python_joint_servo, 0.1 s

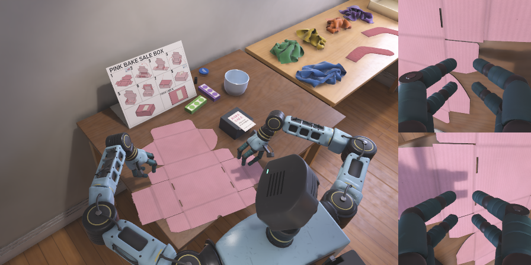R joints 88 64 -90 106 108 -72 -51, 463 -197 89, 0 42 -91, 1 91 42, 20, tips 19 -18 131, 19 18 131, -19 18 131, -19 -18 131. L joints 86 42 -90 69 111 -76 -66, 576 188 72, -1 -42 -91, 1 91 -42, 20, tips 19 18 131, 19 -18 131, -19 -18 131, -19 18 131. Torso joints 594. Base. Camera -149 364 1093, 60 -32 -73, -41 -91 7
right.servo_j([1.544, 1.122, -1.578, 1.846, 1.891, -1.260, -0.896])
right.gripper.move(0.020)
right.move_thumb(0.019, -0.018, 0.131)
right.move_index(0.019, 0.018, 0.131)
right.move_middle(-0.019, 0.018, 0.131)
right.move_ring(-0.019, -0.018, 0.131)
left.servo_j([1.509, 0.730, -1.564, 1.212, 1.936, -1.331, -1.157])
left.gripper.move(0.020)
left.move_thumb(0.019, 0.018, 0.131)
left.move_index(0.019, -0.018, 0.131)
left.move_middle(-0.019, -0.018, 0.131)
left.move_ring(-0.019, 0.018, 0.131)
torso.move(0.594)
base.move(0.000, 0.000, 0.000)

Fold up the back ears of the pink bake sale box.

right.servo_j([1.512, 0.953, -1.572, 1.567, 1.903, -1.273, -1.012])
left.servo_j([1.450, 0.721, -1.571, 1.208, 1.915, -1.273, -1.166])
